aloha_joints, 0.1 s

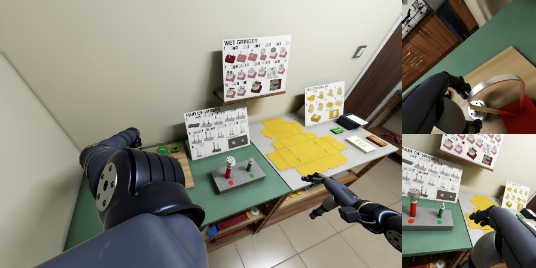R joints 61 21 -74 94 -118 44 -158, 522 110 280, -8 36 -93, 62 75 23, 96, tips 15 -12 123, 21 106 124, 4 106 125, -13 107 122, -28 104 102. L joints -41 53 35 47 88 -99 -164, 30 646 58, 0 0 -100, 14 99 0, 46, tips 15 -16 124, 23 -77 125, 6 -78 125, -10 -40 66, -22 -39 60. Torso joints 832. Base. Head 61 42. Camera 90 73 770, 36 65 -67, 88 -48 0
[-0.722, 0.918, 0.612, 0.820, 1.540, -1.720, -2.859, 0.48, 0.015, -0.016, 0.124, 0.023, -0.077, 0.125, 0.006, -0.078, 0.125, -0.010, -0.040, 0.066, -0.022, -0.039, 0.060, 1.073, 0.363, -1.288, 1.640, -2.051, 0.762, -2.757, 1.00, 0.015, -0.012, 0.123, 0.021, 0.106, 0.124, 0.004, 0.106, 0.125, -0.013, 0.107, 0.122, -0.028, 0.104, 0.102, 0.832, 0.000, 0.000, 0.000, 1.069, 0.729]

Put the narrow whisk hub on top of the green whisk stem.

[-0.661, 0.915, 0.564, 0.760, 1.519, -1.701, -2.889, 0.49, 0.015, -0.016, 0.124, 0.023, -0.077, 0.125, 0.006, -0.078, 0.125, -0.010, -0.040, 0.066, -0.022, -0.039, 0.060, 1.072, 0.366, -1.287, 1.643, -2.051, 0.762, -2.757, 1.00, 0.015, -0.012, 0.123, 0.021, 0.106, 0.124, 0.004, 0.106, 0.125, -0.013, 0.107, 0.122, -0.028, 0.104, 0.102, 0.832, 0.000, 0.000, 0.000, 1.069, 0.729]
